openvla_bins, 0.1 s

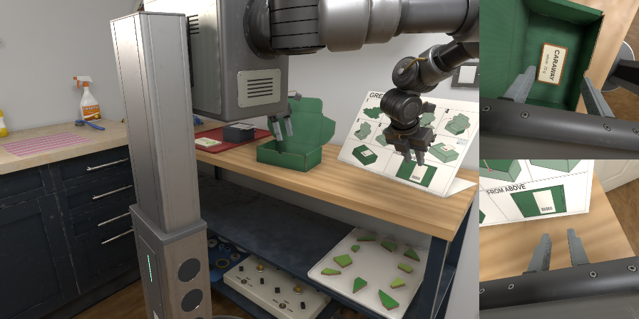R 507 0 906, 49 66 58, 58 25 -78, 26. L 176 -94 1215, 25 96 15, -61 28 -75, 70. Base. Camera 429, -3 -94 -33

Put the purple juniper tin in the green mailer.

128 128 128 128 128 128 61 112 122 135 125 116 127 163 128 128 128
